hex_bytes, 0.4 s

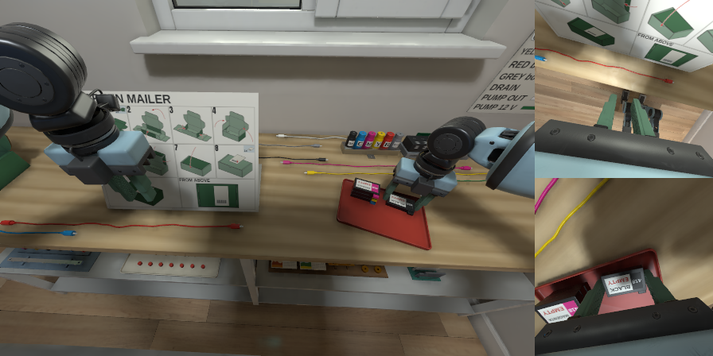R 374 434 311, 1 100 -1, 88 -1 -47, 67. L -235 278 214, 1 100 1, 100 -1 0, 26. Base. Camera 454, 0 74 67, 100 0 0

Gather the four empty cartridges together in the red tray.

7ED7AD5A48028057F2742800800800800800800C34800800800
